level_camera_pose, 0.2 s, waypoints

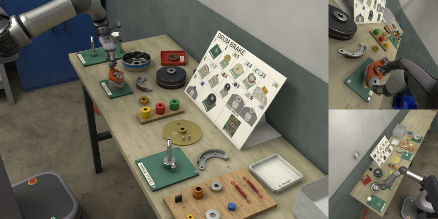R -229 786 1442, 0 100 -1, 39 -1 -92, 37, tips 13 15 105, 20 64 105, 5 64 106, -9 34 56. Base. Camera 898, 0 59 81, 100 0 0
R443697611500600499539499408037t500500500i500500500m500500500r500500500 B500500500

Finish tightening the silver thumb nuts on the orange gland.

R442701612500600500555500417037
